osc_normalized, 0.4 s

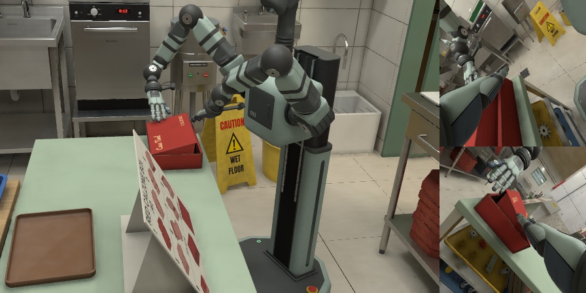R 382 -292 900, 10 25 -96, 32 91 27, 23, tips 46 87 63, 25 119 82, 4 127 88, -15 122 82. L 286 -89 916, 0 1 -100, 1 100 1, 25, tips 47 -87 63, 22 -121 81, 4 -129 86, -14 -123 81. Base. Camera 1161 1317 1674, -49 -75 -44, -85 53 5

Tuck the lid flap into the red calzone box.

[0.000, -0.001, -0.009, 0.000, 0.000, 0.000, 0.49, 0.000, 0.000, 0.000, -0.013, 0.006, -0.001, 0.000, -0.013, 0.018, 0.000, 0.000, 0.000, -0.065, 0.024, 0.014, 0.000, 0.000, 0.000, 0.36, 0.000, 0.000, 0.000, 0.000, 0.000, 0.000, 0.000, 0.000, 0.000, 0.008, 0.011, 0.010, 0.000, 0.000, 0.000]
